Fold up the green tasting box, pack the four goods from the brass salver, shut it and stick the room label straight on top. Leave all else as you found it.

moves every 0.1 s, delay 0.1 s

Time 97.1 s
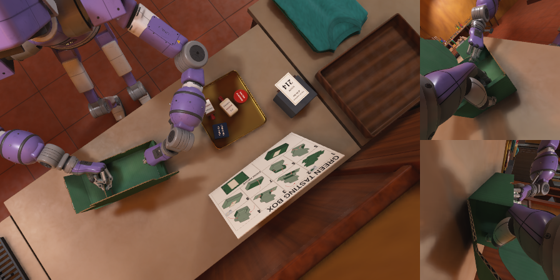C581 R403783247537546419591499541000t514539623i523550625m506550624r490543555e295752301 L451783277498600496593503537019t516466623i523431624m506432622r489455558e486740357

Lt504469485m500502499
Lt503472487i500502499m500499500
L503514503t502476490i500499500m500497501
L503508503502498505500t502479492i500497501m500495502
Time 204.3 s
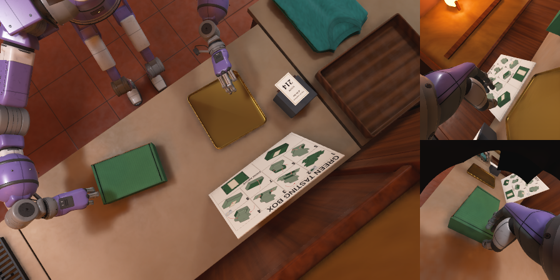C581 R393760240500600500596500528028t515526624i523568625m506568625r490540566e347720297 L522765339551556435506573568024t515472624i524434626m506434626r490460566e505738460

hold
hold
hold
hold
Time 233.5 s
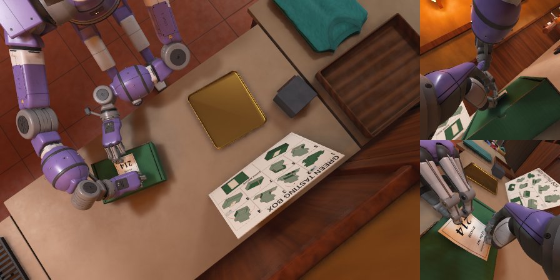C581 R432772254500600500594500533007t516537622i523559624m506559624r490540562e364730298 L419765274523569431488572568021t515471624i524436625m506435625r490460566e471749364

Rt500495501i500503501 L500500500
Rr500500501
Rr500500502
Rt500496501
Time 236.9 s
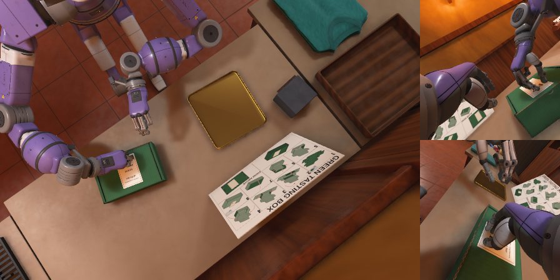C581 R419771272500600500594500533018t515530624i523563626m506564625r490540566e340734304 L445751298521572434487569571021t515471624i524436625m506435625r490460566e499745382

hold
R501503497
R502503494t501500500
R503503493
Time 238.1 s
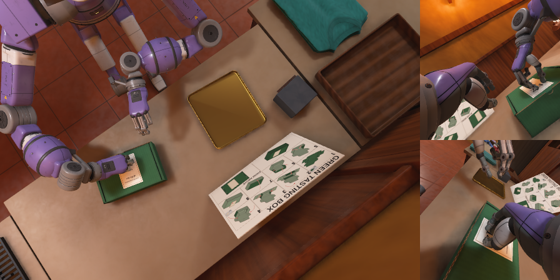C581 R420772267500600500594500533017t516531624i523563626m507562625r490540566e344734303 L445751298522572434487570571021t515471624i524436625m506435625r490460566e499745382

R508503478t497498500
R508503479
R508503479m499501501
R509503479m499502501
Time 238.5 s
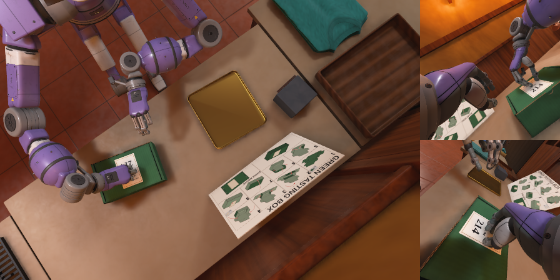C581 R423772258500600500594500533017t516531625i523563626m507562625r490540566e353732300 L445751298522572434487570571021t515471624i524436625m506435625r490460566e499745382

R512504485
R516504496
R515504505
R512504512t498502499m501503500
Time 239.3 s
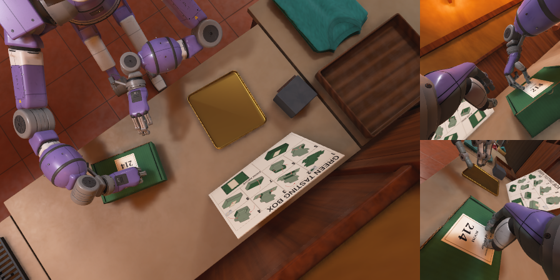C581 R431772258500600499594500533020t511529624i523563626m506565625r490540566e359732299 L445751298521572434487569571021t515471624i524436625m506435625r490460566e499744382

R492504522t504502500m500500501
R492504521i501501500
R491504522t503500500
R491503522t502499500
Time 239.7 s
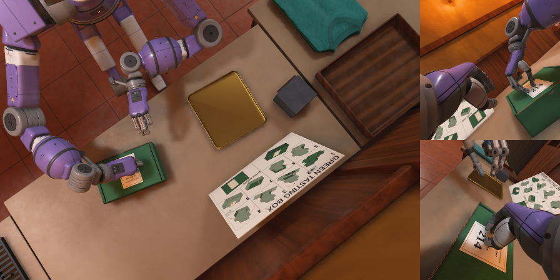C581 R427772267500600499594500533016t514532624i523563625m506564625r490540566e349734302 L445751298521572434487569571021t515471624i524436625m506435625r490460566e499744382

R493503517i500501500m500501501
R497503509t501498500i500501500
Rt499499500
hold
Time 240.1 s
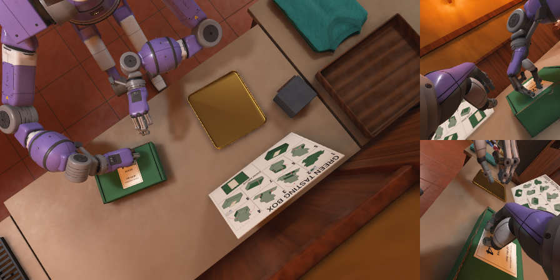C581 R425772274500600499594500533017t516531624i524563625m506563625r490540566e344736304 L445751298522572434487569571021t515471624i524436625m506435625r490460566e499744382

hold
R498488500t499492501i500508500m500509501 L504497504t500506500i500494500m500494500
R495474498t499485500i500515499m501517500 L509494508t500511500i500488500m500488500
R486467494500501500500t500483500i500516500m500518500 L511492511t500516500i500484500m500484500
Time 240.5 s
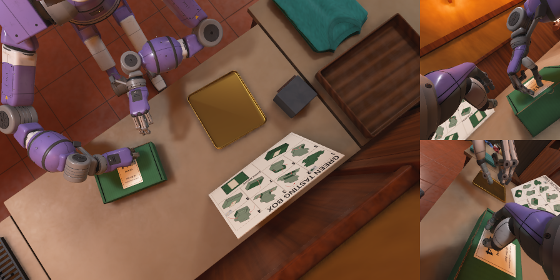C581 R424769274500600500594500533027t515527625i524568625m506568626r490540566e343735303 L446751299522572434487569571028t515474624i524432625m506432625r490460566e499744383

R475471490t500483499i500515500m500515499 L510492511t500517500i500483500m500483500
R464475484500502500500t500484500i500515501m500514500 L510492510t500518500i500483500m500483500
R459480481501502500500t500483500i500516500m500515500 L510493509t500517500i500483500m500483500
R456482480501502500500t500487500i500512500m500512500 L506496506t500513500i500488500m500488500
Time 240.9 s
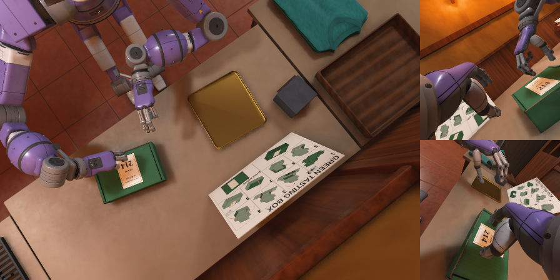C581 R412757269500600500595500531070t515505624i524590626m507590625r490540566e338729303 L451747303521572434487569571072t515496625i524410626m506410626r490460566e503743387

R455482480500502500500e478483504 L502498502
R455483481
R458484482500502501500
R475490489
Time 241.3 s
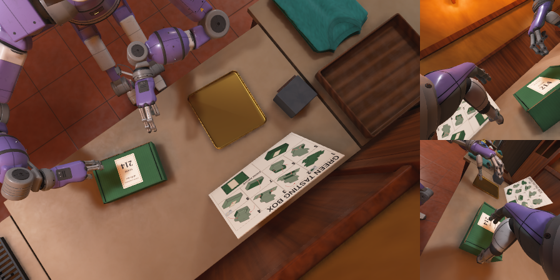C581 R393749260501600500596499529089t515494624i524599626m507599625r490540566e328723305 L452746304521572434487569571091t515506625i524401626m506401625r490460566e505742389

R490496495
hold
R501500500500500500500
L500500500
hold
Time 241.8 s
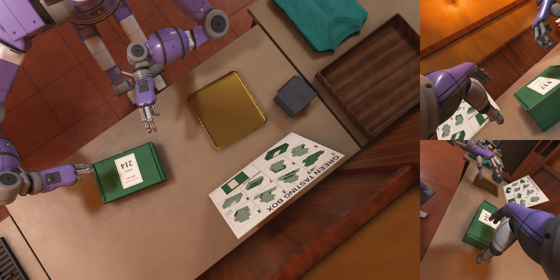C581 R388747258500600500596500528090t515494624i524599626m507599625r490540566e327721305 L452746304522572434487569571091t515506625i524401626m506401625r490460566e505742389

hold
L500500501
Le501496498
hold
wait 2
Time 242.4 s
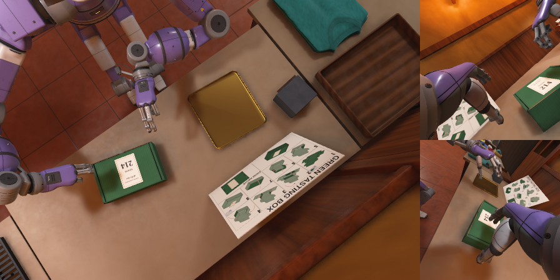C581 R388747258500600500596500528090t515494624i524599626m507599625r490540566e327721305 L452746304522572434487570571091t515506625i524401626m506401625r490460566e505741388

hold
hold
hold
hold
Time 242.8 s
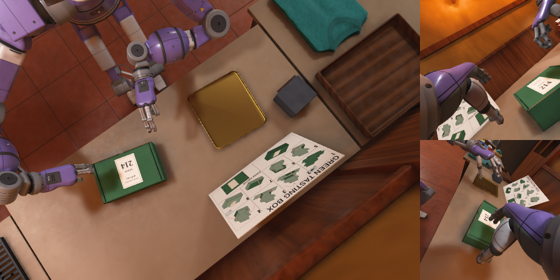C581 R388747258500600500596500528090t515494624i524599626m507599625r490540566e327721305 L452746304522572434487569571091t515506625i524401626m506401625r490460566e505741388

hold
hold
hold
hold
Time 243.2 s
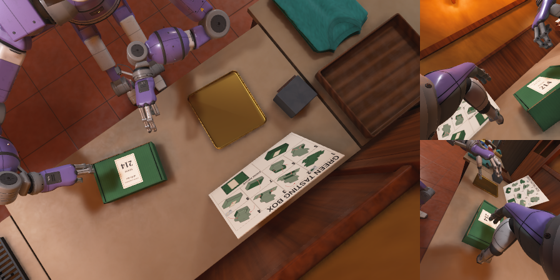C581 R388747258500600500596500528090t515494624i524599626m507599625r490540566e327721305 L452746304522572434487569571091t515506625i524401626m506401625r490460566e505741388

done
